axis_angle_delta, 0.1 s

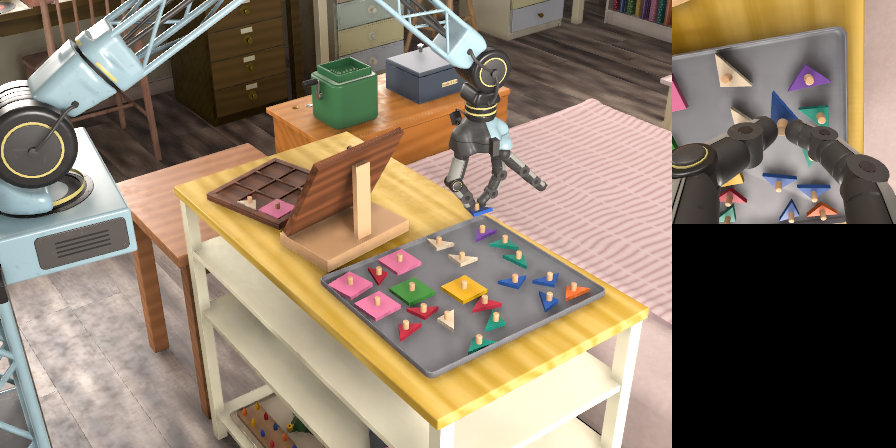R 851 -56 115, 1 0 -100, 100 -8 1, 5, tips 0 -18 177, 30 126 156, 0 11 178, -30 126 156. Base. Camera -34 -1352 983, 35 79 -51, 90 -43 -4

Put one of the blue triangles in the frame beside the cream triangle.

position: 0.5 5.7 -0.2; rotation: 0.00 0.00 -1.00 7.1; gripper: 0.0; thumb: 0.0 0.7 -0.2; index: 0.0 0.2 -0.2; middle: 0.0 -1.0 -0.4; ring: 0.0 0.2 -0.3
base: 0.0 0.0 0.0
